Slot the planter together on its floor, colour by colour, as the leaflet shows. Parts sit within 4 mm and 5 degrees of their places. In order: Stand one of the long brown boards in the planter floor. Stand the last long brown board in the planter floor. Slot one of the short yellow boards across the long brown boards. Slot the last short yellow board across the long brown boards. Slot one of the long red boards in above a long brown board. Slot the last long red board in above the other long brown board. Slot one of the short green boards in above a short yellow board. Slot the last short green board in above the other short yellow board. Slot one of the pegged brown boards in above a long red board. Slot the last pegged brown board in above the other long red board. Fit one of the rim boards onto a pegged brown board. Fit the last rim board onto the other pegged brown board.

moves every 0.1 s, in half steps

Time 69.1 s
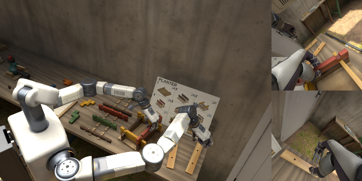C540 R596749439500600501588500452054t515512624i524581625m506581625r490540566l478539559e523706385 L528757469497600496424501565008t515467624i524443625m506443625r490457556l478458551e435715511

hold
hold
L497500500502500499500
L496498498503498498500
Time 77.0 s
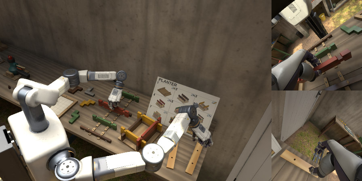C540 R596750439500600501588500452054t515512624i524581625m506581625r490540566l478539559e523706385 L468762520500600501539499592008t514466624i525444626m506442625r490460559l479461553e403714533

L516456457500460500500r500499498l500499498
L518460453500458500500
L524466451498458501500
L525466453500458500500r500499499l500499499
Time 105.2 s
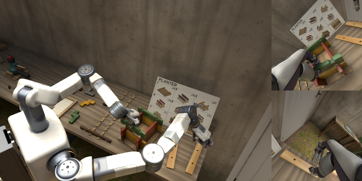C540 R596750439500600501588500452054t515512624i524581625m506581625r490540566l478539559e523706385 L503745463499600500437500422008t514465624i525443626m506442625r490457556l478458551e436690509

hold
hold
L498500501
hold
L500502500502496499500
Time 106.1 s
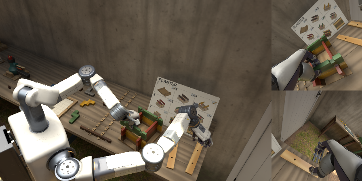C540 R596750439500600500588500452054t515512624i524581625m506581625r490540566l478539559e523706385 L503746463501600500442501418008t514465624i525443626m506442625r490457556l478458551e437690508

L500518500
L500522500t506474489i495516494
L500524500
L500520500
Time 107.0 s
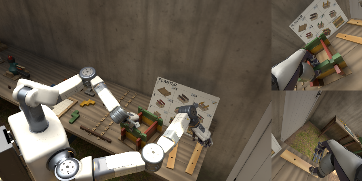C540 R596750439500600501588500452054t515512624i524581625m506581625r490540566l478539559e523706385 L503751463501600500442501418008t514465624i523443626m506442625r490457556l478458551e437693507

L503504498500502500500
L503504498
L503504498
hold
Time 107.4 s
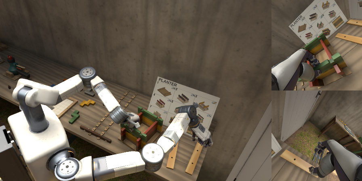C540 R596749440500600500588500452054t515512624i524581625m506581625r490540566l478539559e523706385 L503751463501600500442501419008t514465624i523443626m506442625r490457556l478458551e437693507

hold
hold
L499500498
L497500500501502502500
L496500501
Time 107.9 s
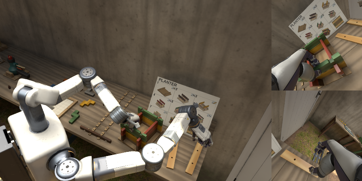C540 R596750440500600500588500452054t515512624i524581625m506581625r490540566l478539559e523706385 L503751463501600500441501419008t514465624i523442626m506442625r490457556l478458551e437693508

L496502501
L497504500502500503500
L499506498503500505500
hold
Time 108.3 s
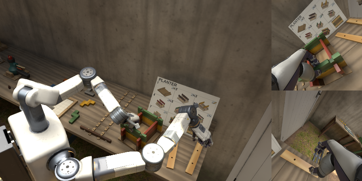C540 R596750439500600500588500452054t515512624i524581625m506581625r490540566l478539559e523706385 L503752463499600502441501420008t515465624i523442626m506442625r490457556l478458551e438693507

hold
hold
Lt504475490i498516494m500512494
hold
L500506500
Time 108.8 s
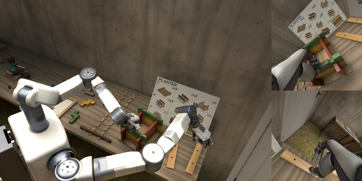C540 R596750439500600500588500452054t515512624i524581625m506581625r490540566l478539559e523706385 L503752463499600502441501420008t515465624i523442627m507442625r490457556l478458551e438693507

L502514499
L502520499
L500520500
L502514499
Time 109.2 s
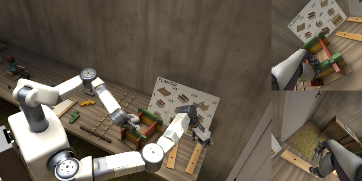C540 R596749440500600500588500452054t515512624i524581625m506581625r490540566l478539559e523706385 L503754463499600502441501419008t515465624i524443626m507442625r490457556l478458551e438694507

hold
L502514499
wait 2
L500508500t502487496i499508497m499506497
L500502500500500500500t500501500i500501500m500501500
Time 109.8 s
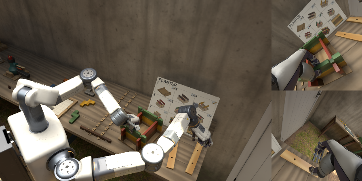C540 R596750439500600501588500452054t515512624i524581625m506581625r490540566l478539559e523706385 L503754463499600502441501419009t515466624i524442627m507441625r490457556l478458551e438695507

L500500500t500502500i500498500m500498500
L500496500t500504500i500496500m500496500
L500482500t500508500i500488499m500490500r500501502l500501501
L500466503t500508500i499489499r500501504l501502505e496476501
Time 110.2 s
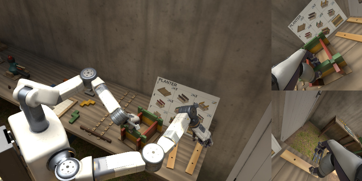C540 R596750439500600500588500452054t515512624i524581625m506581625r490540566l478539559e523706385 L503752463499600502441501419022t515472624i524435626m507434625r490458557l478459551e438694507

L492452520500498500500t500504500i500494499m499496500l500501504e484466512
L481450543r500501506l501502504
L469468574500496500500i500502500l501501504
L460492595499496498500t500499500r500501505l501501504
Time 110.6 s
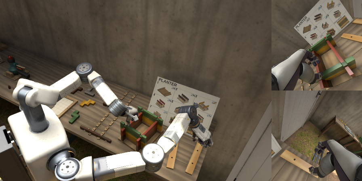C540 R596750439500600501588500452054t515512624i524581625m506581625r490540566l478539559e523706385 L499744472499600502442502418027t515475624i524432626m506433625r490459563l479461557e433689512

L456514607499494498500i500501500r500500502e422508570
L455522606r500500502l500500502e419512565
L457528602500494500500e422512556
L459532601
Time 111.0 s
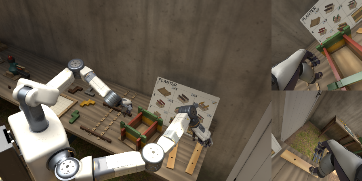C540 R596750440500600501588500452054t515512624i524581625m506581625r490540566l478539559e523706385 L490749493500600502445501416026t515474624i524433625m506433625r490459566l479461560e417691525

L459540601498494501500
L458544599498494501500
L459552598500494500500
L463556593500496500500e431526527
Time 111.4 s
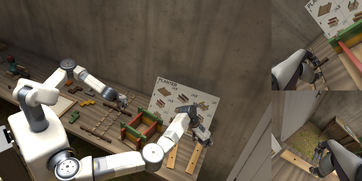C540 R596750440500600501588500452054t515512624i524581625m506581625r490540566l478539559e523706385 L484756510500600501448500415026t515474624i524433625m506433625r490459566l479461560e402696534

L463562590500496500500e435526522
L464564587499494498500e437528518
L465566582e446530514
L469562574500496500500
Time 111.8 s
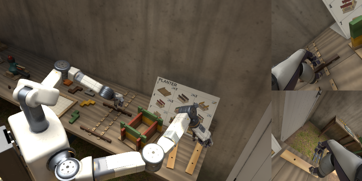C540 R596749440500600501588500452054t515512624i524581625m506581625r490540566l478539559e523706385 L476770529500600500451500413026t515474624i524433625m506433625r490459566l479461560e389702538

L476546556500496500500
L482536540
L491518521
hold
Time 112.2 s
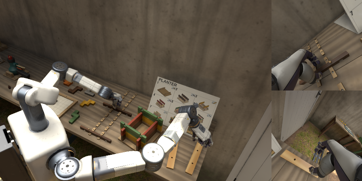C540 R596750440500600500588500452054t515512624i524581625m506581625r490540566l478539559e523705385 L473776536500600500452500412026t515474624i524433625m506433625r490459566l479461560e384705539

hold
hold
L502512499
L500526500t500495500i500505500m500504500
L500536500
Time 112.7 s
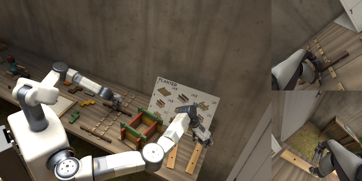C540 R596750439500600501588500452054t515512624i524581625m506581625r490540566l478539559e523705385 L473779536500600500452500412024t515473624i524434626m506433625r490459566l479461560e385707539

L501532502t500495500i500506500m500504500
L502524499t500496500i500506500m500505500
Lt500496500i500506500
Lt500496500i500506500m500505500
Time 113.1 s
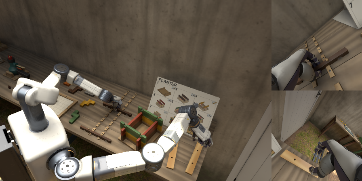C540 R596750440500600500588500452054t515512624i524581625m506581625r490540566l478539559e523705385 L473783536500600500452500412012t515468625i524441626m506439625r490459566l479461560e386709538

Lt500500499i500501500m500505500
Lt500500499m500502500
Lt501489497i498507498m500503498r500500499l500500499
Lt502479493i498512496m499507496r500500497l501500497
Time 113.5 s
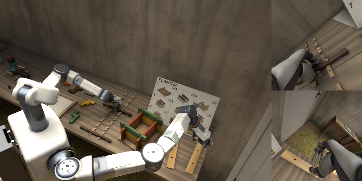C540 R596750440500600500588500452054t515512624i524581625m506581625r490540566l478539559e523705385 L473783536500600500452500412011t515468624i524442626m506442625r490459566l478461560e386709538

L500492500t503472489i497515494m499510494
L500476500t503474490m499511495r500500497l501499497
L502448499r500500497l501499497
L505420494e495462503
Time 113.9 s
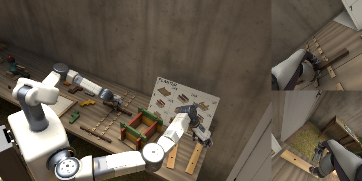C540 R596750440500600500588500452054t515512624i524581625m506581625r490540566l478539559e523705385 L473779536500600500452500412008t514466624i524443626m506442625r490459562l479460556e385707539

Re501498502 L511408485500504500500r500500497l500500498e500454500
L520410476500512500500e506456498
L524424468500522500500r500499497l500500498e508468497
L528438467500532500500e503472498
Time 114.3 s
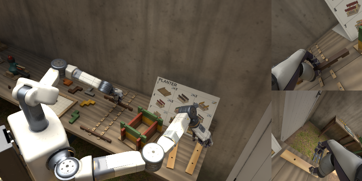C540 R596750439500600501588500452054t515512624i524581625m506581625r490540566l478539559e523705385 L476764532500600500448500415008t514466624i524443626m506442625r490459559l479460554e385699538

L531450464500538500500
L534456458500540500500r500499498l500499499
L538458453500540500500
L541462454500540500500
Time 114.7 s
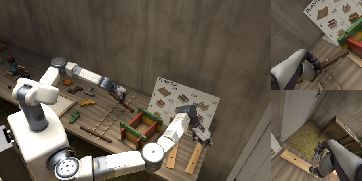C540 R596750440500600500588500452054t515512624i524581625m506581625r490540566l478539559e523705385 L483753524500600500426500433008t514466624i524443626m506442625r490458557l479459552e387695538

L542462453500540500500
L541464451500540500500r499499499l500499499
L541464451500540500500e530484491
L543468450500540500500e532482490
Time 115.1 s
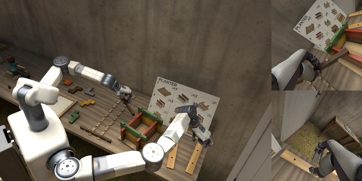C540 R596750440500600500588500452054t515512624i524581625m506581625r490540566l478539559e523705385 L491746514499600501410500456008t514466624i524443626m506442625r490457556l478458551e392693536

L543472450499540498500e533486488
L543476447499540498500
L543480447500540500500
L544482449500540500500
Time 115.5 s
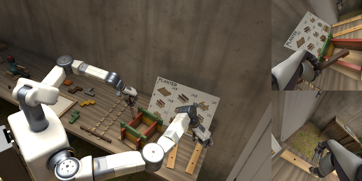C540 R596750439500600500588500452054t515512624i524581625m506581625r490540566l478539559e523705385 L499741504500600501402500481008t514466624i524443626m506442625r490457556l478458551e400691534

L546488448500540500500
L545492446499540498500
L545496446500540500500e549506480
L547498445500540500500e550506477
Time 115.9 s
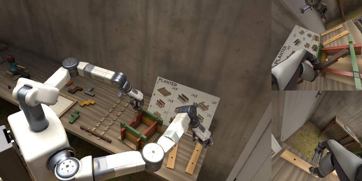C540 R596750439500600500588500452054t515512624i524581625m506581625r490540566l478539559e523705385 L508739493500600501400500509008t514466624i524443626m506442625r490457556l478458551e409692530

L547502445500540500500e555514473
L547506442500540500500e557518469
L548506444500540500500e559522465
L548508444500540500500e557522462
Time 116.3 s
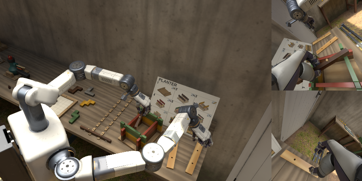C540 R596750440500600500588500452054t515512624i524581625m506581625r490540566l478539559e523705385 L517740482499600501406499535008t514466624i524443626m506442625r490457556l478458551e420695524

L547508445499540498500e557524459
L547510445500542500500
L539516455500534500500
L527526469500522500500
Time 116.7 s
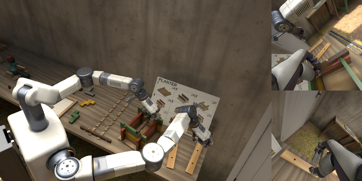C540 R596750440500600500588500452054t515512624i524581625m506581625r490540566l478539559e523705385 L526742471499600501419499559008t514466624i524443626m506442625r490457556l478458551e432700515

L512524486499510498500
L504514495
hold
hold
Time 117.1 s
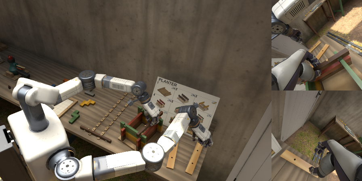C540 R596750440500600500588500452054t515512624i524581625m506581625r490540566l478539559e523705385 L528745470500600500422500562008t514466624i524443626m506442625r490457556l478458551e434702513

hold
L500502500499498498500
L497504500498494497500
L496508501
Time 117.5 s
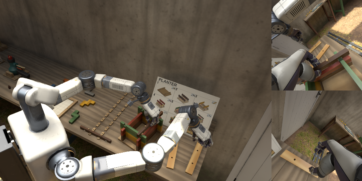C540 R596750439500600501588500452054t515512624i524581625m506581625r490540566l478539559e523705385 L528745469501600499421501561008t514466624i524443626m506442625r490457556l478458551e433703514

L498510501
L500516500
L502520499
L499522498
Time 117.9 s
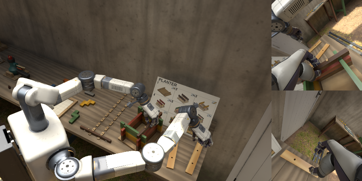C540 R596750439500600501588500452054t515512624i524581625m506581625r490540566l478539559e523705385 L527748469501600499420502560008t514466624i524443626m506442625r490457556l478458551e433704514

L500520500
L500514500
hold
L500502500
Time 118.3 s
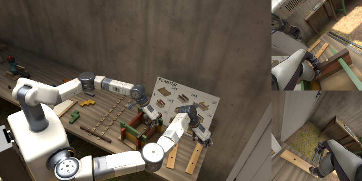C540 R596750439500600500588500452054t515512624i524581625m506581625r490540566l478539559e523705385 L527751469502600499420502560008t514466624i524443626m506442625r490457556l478458551e433706514

hold
hold
L499498498503500498500
L499498498505500497500
L498496497
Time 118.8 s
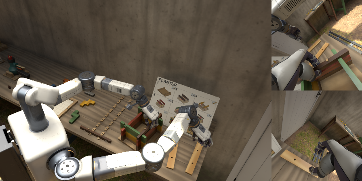C540 R596750440500600500588500452054t515512624i524581625m506581625r490540566l478539559e523705385 L527751469503600501420502560008t514466624i524443626m506442625r490457556l478458551e432705515

L498498497
L499500498498502501500
L500504500497502502500
L500506500495500503500
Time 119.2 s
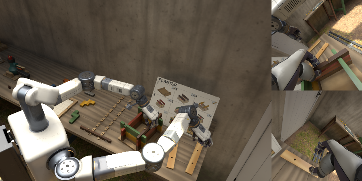C540 R596750440500600500588500452054t515512624i524581625m506581625r490540566l478539559e523705385 L527751469503600500421502561008t514466624i524443626m506442625r490457556l478458551e432706515

L500506500495500503500
hold
hold
hold
L503502500
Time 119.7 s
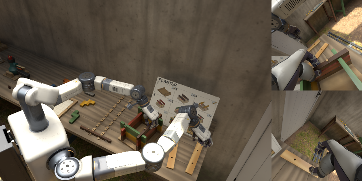C540 R596750440500600500588500452054t515512624i524581625m506581625r490540566l478539559e523705385 L527751469501600498421502561008t514466624i524443626m506442625r490457556l478458551e433707514

L504502502
L502510503e502500499
L501516502
L501520502
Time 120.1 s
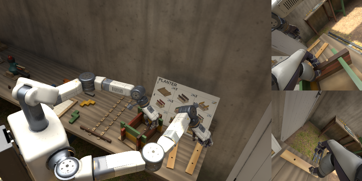C540 R596749439500600501588500452054t515512624i524581625m506581625r490540566l478539559e523705385 L528753469501600498421502561008t514466624i524443626m506442625r490457556l478458551e433707514

L501518502t503475490m500511494
L501516502
L501516502500500503500
hold
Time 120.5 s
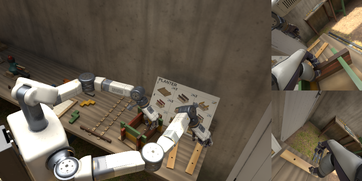C540 R595749439500600501588500452054t515512624i524581625m506581625r490540566l478539559e523705385 L528754469501600498421502561008t514466624i524443626m507442624r490457556l478458551e433708514

hold
L500508500t502481493i498510496m499508496
L500502500500500500500t501493498i499504499m500503499
L500500500t500501500i500499500m500499500
L500496500t500503500i500497500m500497500
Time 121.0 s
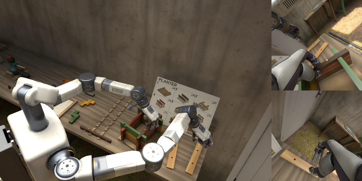C540 R596750439500600500588500452054t515512624i524581625m506581625r490540566l478539559e523705385 L528753469501600498420502561010t514467624i524442626m507442625r490457556l478458551e433707514

L500484500t500504500i500495500m500495500
L497466500t500501500m500498500r500501502l500501501
Re501500502 L489440498t500505500i500492500m500494501e493464507
L475426496502504499500t501504500r500502506l501502505e482454516
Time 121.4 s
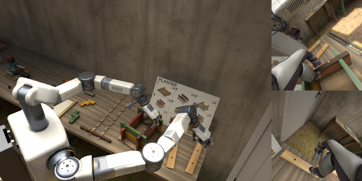C540 R596750439500600501588500452054t515512624i524581625m506581625r490540566l478539559e523705385 L527748469501600498420502561019t514470624i524437626m507437625r490458557l478459552e432704515

L453440492502518499500r500500504l501501504
L433468489500532500500i500499500m500498500r500501503
L418494485501538502500r500500502l500500502
L411508485501540502500r500500502
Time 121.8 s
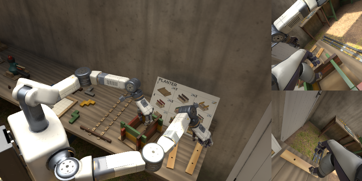C540 R596750439500600501588500452054t515512624i524581625m506581625r490540566l478539559e523705385 L517739467502600498430502571026t515474624i524432626m507433625r490459561l478460555e426701520

L406516486500540500500r500500502l500500502
L406520488498540501500r500500502e454520532
L408524492500540503500r500500502l501500502
L412526497501540502500r500500502
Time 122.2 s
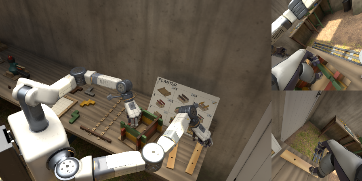C540 R596749439500600501588500452054t515512624i524581625m506581625r490540566l478539559e523705385 L497743465501600499454502589026t515474624i524433626m507433625r490459564l478460558e417705526

L412530501501542502500
L415534504500542500500r500501501l500501501
L417538508500540500500
L417540510501540502500
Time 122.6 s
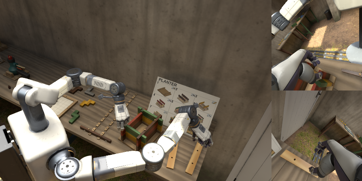C540 R596750439500600501588500452054t515512624i524581625m506581625r490540566l478539559e523705385 L482748465501600499477501597026t515474624i524433626m507433625r490460566l479461559e409711531

L419544514501540502500e457522516
L421546517501540502500e454522515
L423550523501540502500e459520512
L423554526501540502500
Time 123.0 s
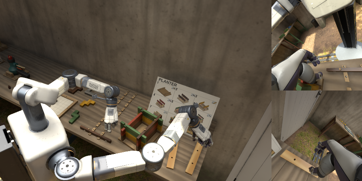C540 R596750439500600501588500452054t515512624i524581625m506581625r490540566l478539559e523705385 L467757468501600500503500600026t515474624i524433626m507433625r490460566l478461560e400716534

L426558528501540502500
L428558529501540502500
L430558530501538502500
L432556529500536500500
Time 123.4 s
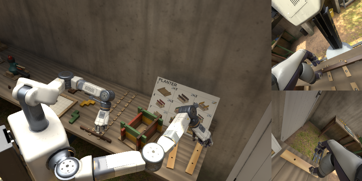C540 R596750439500600501588500452054t515512624i524581625m506581625r490540566l478539559e523705385 L450769475500600500533500594026t515474624i524433626m507433625r490460566l478461560e392721536

L446546524500530500500
L461532518501522502500
L480516510501512502500
hold
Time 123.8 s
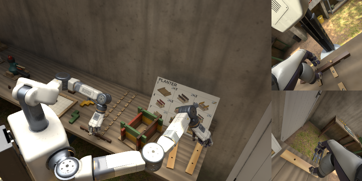C540 R596750440500600501588500452054t515512624i524581625m506581625r490540566l478539559e523705385 L442776479500600500548500588026t515474624i524433626m507433625r490460566l478461560e387723536

hold
hold
L500512500e503496500
L502526499t500495500i500506500m500505500
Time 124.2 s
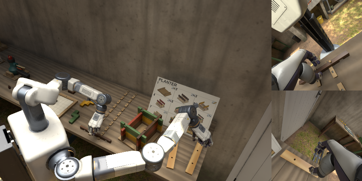C540 R596750439500600500588500452054t515512624i524581625m506581625r490540566l478539559e523705385 L442778479500600500548500588026t515474624i524433626m507433625r490460566l478461560e387723536

L502534499
L500534500t500495500i500507500m500505500
L500522500t500496500i500507500m500505500
L500512500t500496500i500507500m500505500
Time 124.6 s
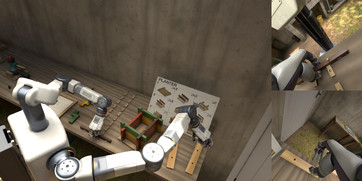C540 R596750440500600500588500452054t515512624i524581625m506581625r490540566l478539559e523705385 L442783479500600500548500588013t515468624i524441626m507440625r490460566l478461560e387725536

Lt500496500i500507499m500505500
Lt500501500i500502499m500505500
Lt500494498i499505498m500502499
Lt501484495i498510497m499506497r500500498l501499498
Lt502475491i497514495m499510495r500500497
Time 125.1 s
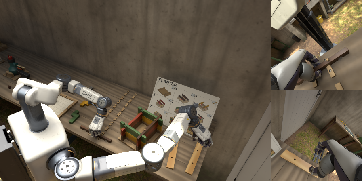C540 R596750439500600501588500452054t515512624i524581625m506581625r490540566l478539559e523705385 L442783479500600500548500588009t515467624i524443626m506443625r490460565l479461558e387726535

L501490502t503474490i497515494m499511494l501499497
L500474500t503474490i496516494m499512494r500500497
L506452508500496500500r500500497l500500498
L517436520500486500500l500500498
